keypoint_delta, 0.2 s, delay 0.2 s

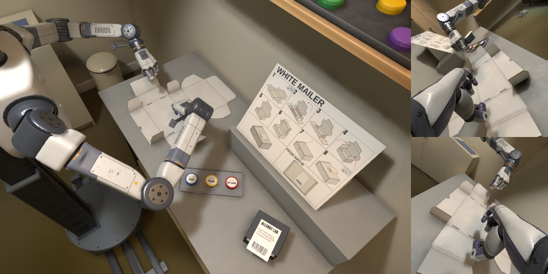R -103 880 693, -8 99 12, -56 -14 82, 30, tips 16 16 107, 16 79 109, 6 43 75, -10 41 66, -22 40 59. L -268 879 935, 8 99 -11, -56 14 82, 29, tips 16 -16 107, 16 -78 108, 6 -44 74, -10 -40 66, -22 -39 59. Base. Camera 997, 0 82 57, 100 0 0

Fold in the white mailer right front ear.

R500500500537510446464492554t501473516i506527516m500557551r500500500l500500500 L500500500503500497498502504t500500499i500500500m500500500l501500499 B500500500
